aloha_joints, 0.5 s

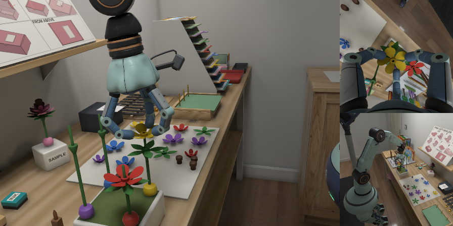R joints -24 24 97 0 59 -76, 422 207 1000, -13 0 -99, -18 98 2, 44, tips 0 -33 135, 24 14 132, -25 15 132. Torso joints 284. Base. Camera 191 677 1236, 34 -87 -36, -94 -33 -7
[-0.427, 0.422, 1.695, -0.003, 1.026, -1.329, 0.31, 0.000, -0.033, 0.135, 0.024, 0.014, 0.132, -0.025, 0.015, 0.132, 0.284, 0.000, 0.000, 0.000]

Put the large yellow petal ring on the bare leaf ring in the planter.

[-0.426, 0.456, 1.721, -0.009, 0.960, -1.327, 0.30, 0.000, -0.032, 0.134, 0.024, 0.014, 0.132, -0.025, 0.014, 0.132, 0.284, 0.000, 0.000, 0.000]
